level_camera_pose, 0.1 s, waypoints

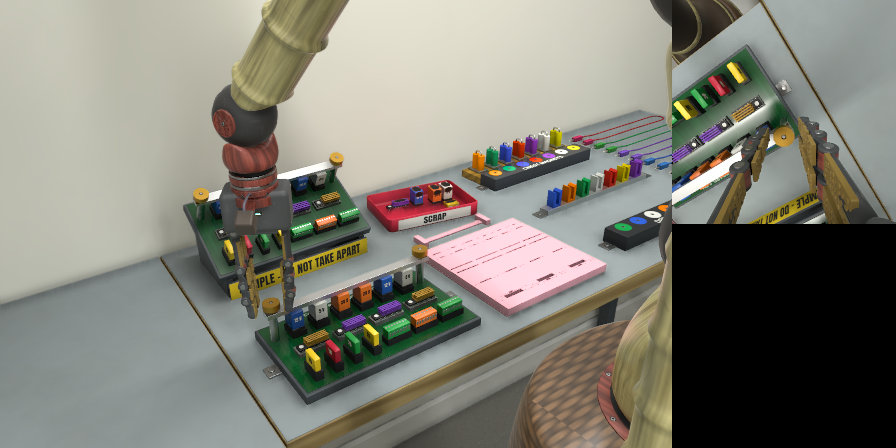R -126 494 735, 0 100 0, -100 0 0, 38. Base. Camera 589, -3 46 89, 100 6 0
R468624434500600500400500500038 B500500500

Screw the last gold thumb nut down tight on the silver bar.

R468624434501600500426501433038
